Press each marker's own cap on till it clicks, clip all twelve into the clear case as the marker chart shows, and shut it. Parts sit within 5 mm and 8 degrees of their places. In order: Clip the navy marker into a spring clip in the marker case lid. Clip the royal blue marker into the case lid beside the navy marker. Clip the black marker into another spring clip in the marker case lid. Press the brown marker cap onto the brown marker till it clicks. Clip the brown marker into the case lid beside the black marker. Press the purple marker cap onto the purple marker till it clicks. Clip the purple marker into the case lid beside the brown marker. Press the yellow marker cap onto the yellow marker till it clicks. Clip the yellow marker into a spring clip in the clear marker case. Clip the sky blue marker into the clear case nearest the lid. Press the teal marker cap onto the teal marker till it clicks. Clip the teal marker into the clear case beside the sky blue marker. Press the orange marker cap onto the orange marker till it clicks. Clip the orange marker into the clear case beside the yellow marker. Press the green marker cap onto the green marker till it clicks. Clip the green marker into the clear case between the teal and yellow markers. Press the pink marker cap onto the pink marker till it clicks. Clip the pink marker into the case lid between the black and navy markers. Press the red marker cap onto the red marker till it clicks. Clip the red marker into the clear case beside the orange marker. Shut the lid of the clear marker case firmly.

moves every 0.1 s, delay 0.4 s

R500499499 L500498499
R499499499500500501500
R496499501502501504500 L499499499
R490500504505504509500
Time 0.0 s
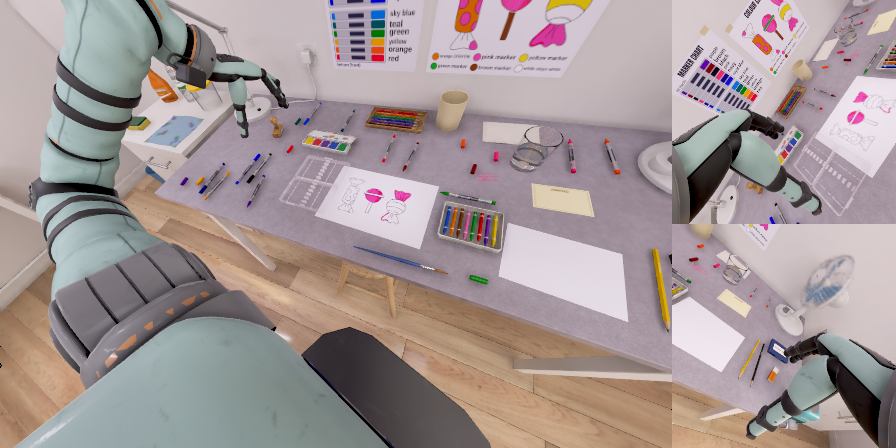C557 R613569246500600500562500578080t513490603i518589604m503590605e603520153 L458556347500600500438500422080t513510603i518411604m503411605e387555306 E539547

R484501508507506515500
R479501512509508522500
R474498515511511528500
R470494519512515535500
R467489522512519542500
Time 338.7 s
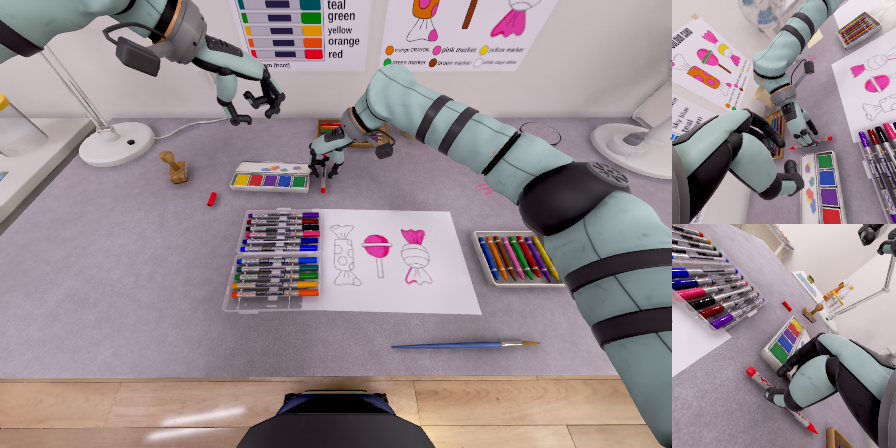C557 R493592344489599500401489500009t513524604i513554605m505537562e569552291 L470553334501600499414500450011t514477590i514444592m506463562e396524274 E500533

R501499498
hold
Rt500502500i500497500
Rt500504500i500495500
hold
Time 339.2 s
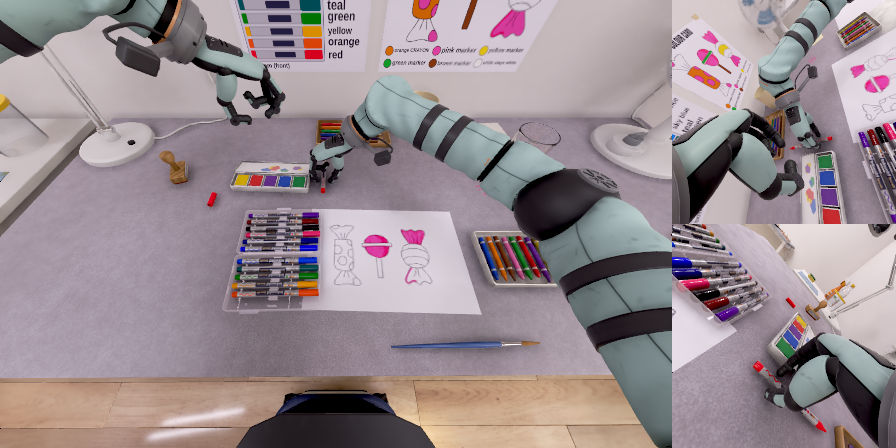C557 R493595344489599500401489500009t513524604i513554605m505537562e569554291 L469553334501600500414500450011t514477590i514444592m506463562e396524274 E500533

Rt500504500i500495500
Rt500503500i501495500
Rt500503500i501495500
Rt500504500i500495500
Rt500502500i500496499
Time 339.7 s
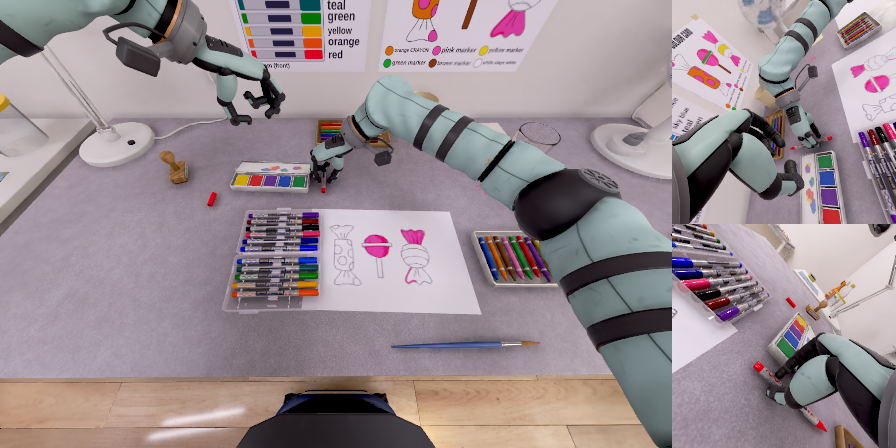C557 R493595344489599500401489500004t512527604i513551605m505537562e569554291 L469553334501600500414500450011t514477590i514444592m506463562e396524274 E500533

R500498499t501503499i501495498m500500498
R500495499m500500497
R501491499i501497498
R501483498t500505499i500496499m500500497
R502476497501500499500
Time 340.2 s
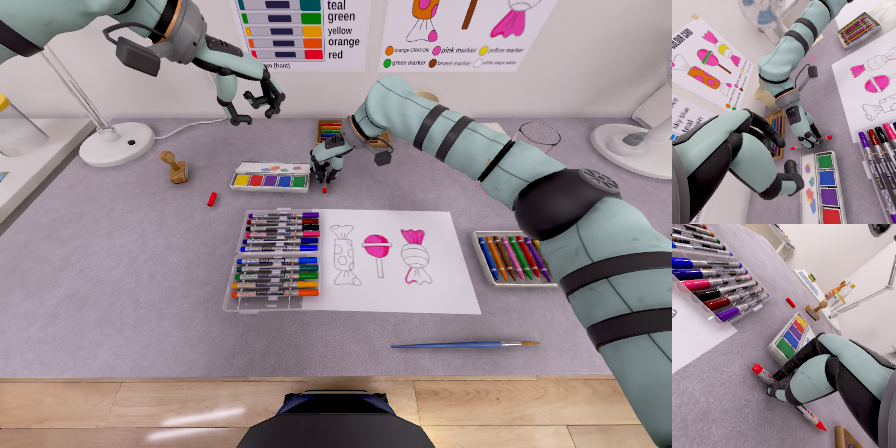C557 R493595344489599500401489500000t512529605i513547606m505537562e569554291 L470553334501600500414500450011t514477590i514444592m506463562e396524274 E500533

R509478489500500497500i500498500
R516484481500500494500t500502501i500499501m500500504
R520486479500500493500t500503500e522484496
R519487480500500494500t500504500m500500504
R511492487t500502499
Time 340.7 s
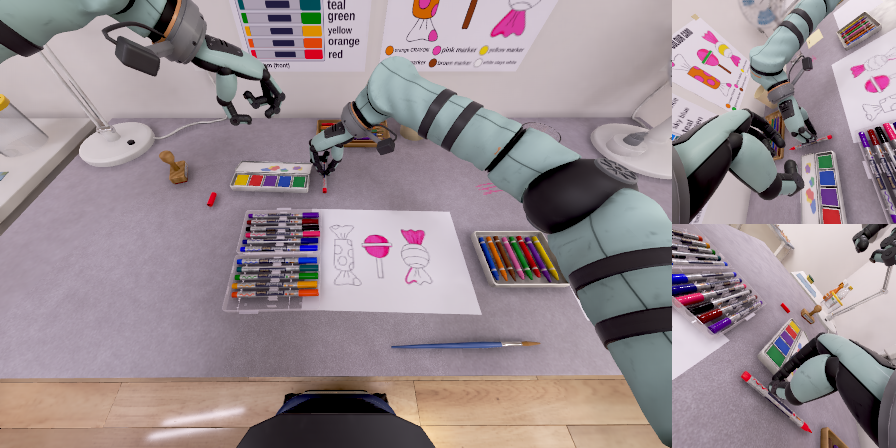C557 R494587343490600500400490500000t513532604i514543605m505537558e570551291 L470553334501600500414500450011t514477590i514444592m506463562e396524274 E500533

R504497495499500499500t500504499i501495499m500500499
Rm500500497
R500499499500500500500
Rt500505499i500496499m500500497
Ri500496499
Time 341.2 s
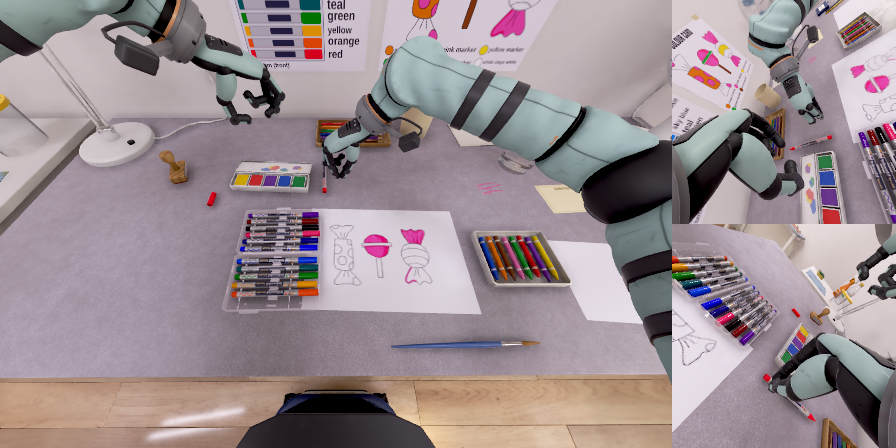C557 R502582335499600501400499500000t513533604i514544606m505537562e581543289 L469553334501600500414500450011t514477590i514444592m506463562e396524274 E500533

Rt501506498
Rt501506498
Rt501505498i501497499
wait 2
Rt500504499i500498499
Ri500498499
Ri500499500m500500501
